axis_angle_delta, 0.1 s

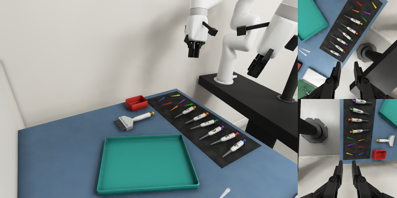R 464 -127 226, 14 25 -96, 96 18 19, 22. L 449 195 262, 18 -21 -96, -73 -68 1, 32. Camera 970 611 464, -32 -81 -49, -93 36 1

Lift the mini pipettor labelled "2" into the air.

right position: 4.2 0.1 -2.7; rotation: 0.07 -0.20 -0.98 11.8
left position: 1.6 -3.1 -2.6; rotation: 0.22 -0.32 0.92 11.4
